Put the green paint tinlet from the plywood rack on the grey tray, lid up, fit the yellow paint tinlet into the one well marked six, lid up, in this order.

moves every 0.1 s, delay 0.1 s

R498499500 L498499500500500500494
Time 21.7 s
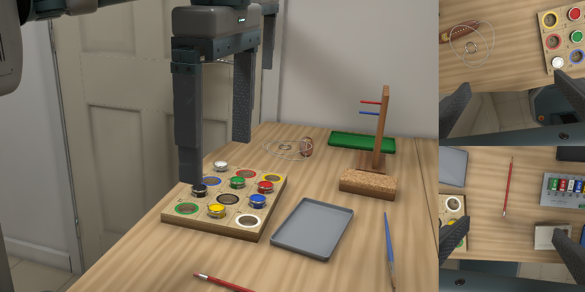C521 R500550367500600500458500409128e423499334 L520548484500600500458500409128e486493561

L497501496500500499500
L496505491499500498484
L493512479498500496500
L489521466497500494481
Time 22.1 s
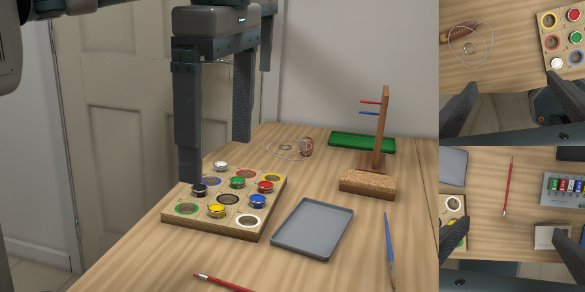C521 R500550367500600500458500409128e423499334 L519550482502600499458500409106e486493561

L485528454497500492500
L483534446496500491481
L482537441495500490500e516515464
L481538439494500490482e516516460
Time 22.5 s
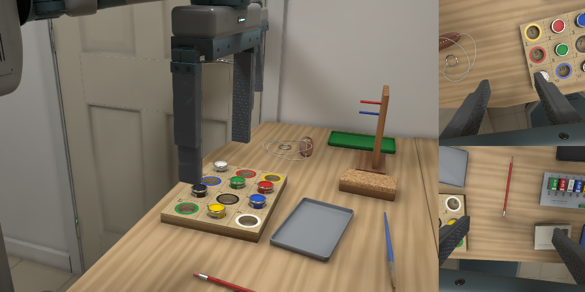C521 R500550367500600500458500409128e423499334 L515560466511599496458501409068e491497552

L481539440494500490500e515516459
L481540442494500490500
L482542448495500492500
L484544456
